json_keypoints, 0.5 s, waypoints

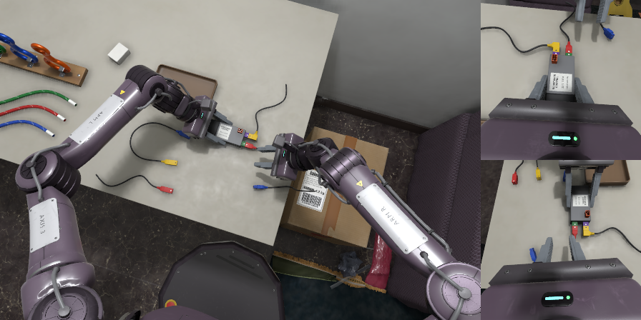R 507 95 62, -13 64 -76, 98 21 2, 32. L 539 224 18, 7 -70 -71, -99 -11 0, 51. Camera 302 63 943, 19 9 -98, 43 -90 0
{"right": {"points": [522.1, 18.2, 153.3, 481.3, 89.5, 62.0, 532.6, 100.5, 62.8]}, "left": {"points": [529.9, 308.6, 103.0, 503.5, 220.6, 17.9, 574.1, 228.3, 17.7]}}

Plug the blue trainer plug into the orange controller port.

{"right": {"points": [471.7, -7.1, 157.0, 421.8, 37.9, 54.2, 469.6, 59.8, 54.0]}, "left": {"points": [529.9, 308.5, 101.4, 508.1, 221.0, 16.3, 570.2, 227.8, 16.3]}}
